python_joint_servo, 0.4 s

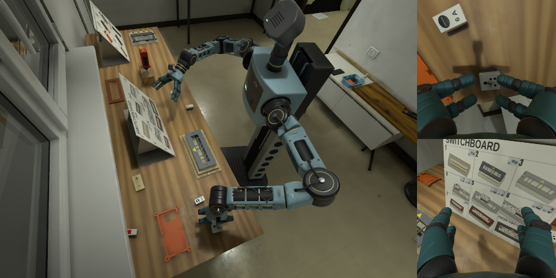R joints 32 63 -37 123 68 -43 92, 521 -139 199, 59 60 -53, 71 -70 0, 112, tips 19 -66 131, 19 66 131, -19 66 131, -19 -66 131. L joints 42 101 -64 112 86 -70 13, 334 488 64, -4 6 -100, -100 3 4, 28, tips 19 22 109, 19 -22 109, -19 -22 109, -19 22 109. Torso joints 637. Base. Camera 462 680 933, -15 -56 -81, -99 13 9
right.servo_j([0.561, 1.107, -0.644, 2.154, 1.195, -0.746, 1.606])
right.gripper.move(0.112)
right.move_thumb(0.019, -0.066, 0.131)
right.move_index(0.019, 0.066, 0.131)
right.move_middle(-0.019, 0.066, 0.131)
right.move_ring(-0.019, -0.066, 0.131)
left.servo_j([0.738, 1.761, -1.124, 1.955, 1.503, -1.218, 0.224])
left.gripper.move(0.028)
left.move_thumb(0.019, 0.022, 0.109)
left.move_index(0.019, -0.022, 0.109)
left.move_middle(-0.019, -0.022, 0.109)
left.move_ring(-0.019, 0.022, 0.109)
torso.move(0.637)
base.move(0.000, 0.000, 0.000)

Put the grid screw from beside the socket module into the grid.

right.move_middle(-0.019, 0.065, 0.132)
right.move_ring(-0.019, -0.065, 0.132)
left.servo_j([0.737, 1.837, -1.173, 1.946, 1.635, -1.109, -0.234])
left.gripper.move(0.026)
left.move_thumb(0.019, 0.021, 0.110)
left.move_index(0.019, -0.021, 0.110)
left.move_middle(-0.019, -0.021, 0.110)
left.move_ring(-0.019, 0.021, 0.110)
